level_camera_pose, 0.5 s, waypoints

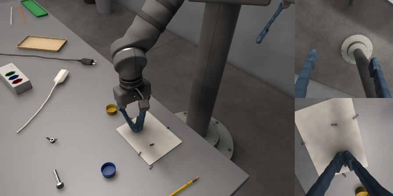R -35 579 487, 5 99 -9, -85 0 -53, 0. L 390 349 593, 0 100 0, -85 0 53, 124. Camera 596, 0 68 73, 100 0 0
R491645372505599491415500447000 L597587398500600500415500553124

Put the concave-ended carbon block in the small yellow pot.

R491644372505599491415500447000
